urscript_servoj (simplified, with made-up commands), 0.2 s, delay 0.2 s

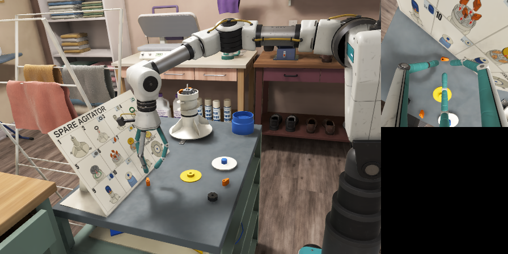R joints 100 6 -111 59 -77 70 -45, 654 85 69, 7 5 -100, 9 -100 -5, 34, tips 0 -23 200, 20 12 199, -20 12 199. Torso joints 284. Base. Camera 214 843 586, 32 -86 -41, -95 -32 -7
servoj([1.7378, 0.1108, -1.9419, 1.0287, -1.3386, 1.2154, -0.7780])
rq_move(206)
set_thumb([0.000, -0.023, 0.200])
set_index([0.020, 0.012, 0.199])
set_middle([-0.020, 0.012, 0.199])
set_torso([0.284])
set_base([0.000, 0.000, 0.0000])

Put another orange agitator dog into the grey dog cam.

servoj([1.6696, 0.0949, -1.9624, 0.9922, -1.3699, 1.1622, -0.7862])
set_index([0.020, 0.012, 0.200])
set_middle([-0.020, 0.012, 0.200])
set_base([0.000, 0.000, -0.0001])
